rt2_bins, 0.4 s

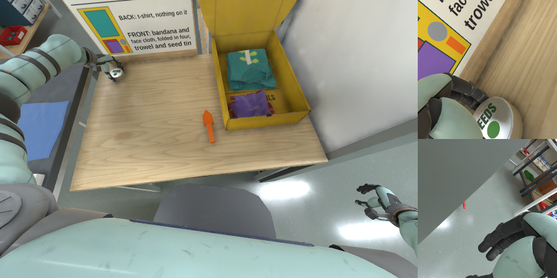R 231 -502 723, -1 0 -100, 88 -47 -1, 30, tips 13 18 105, 18 61 106, 3 61 106. L 640 497 793, 0 0 -100, -99 17 0, 54, tips 13 -5 105, 18 -72 106, 3 -71 106. Base. Head 7 55. Camera 165 9 1271, 38 7 -92, 11 -99 -2

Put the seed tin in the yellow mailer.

0 128 128 128 128 128 128 159 128 128 128 128 128 128 128 128 128 128 128 128 128 128 128 135 128 119 128 128 134 127 128 130 127 128 128 128 128 128
